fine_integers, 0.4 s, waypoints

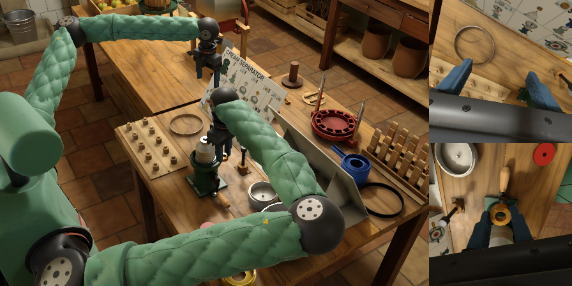R 635 -17 217, 0 0 -100, -96 -28 0, 30. L 809 348 251, 0 0 -100, 20 -98 0, 84. Base. Camera 68 -828 1112, 42 64 -65, 84 -55 0
63543,-1656,21734,25086,-18863,47,3018,80895,34833,25149,31240,3163,13,8426,0,0,0

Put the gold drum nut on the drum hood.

63333,7072,25540,25307,-18563,43,0,80915,34788,25140,31246,3163,12,8426,-1,7,5
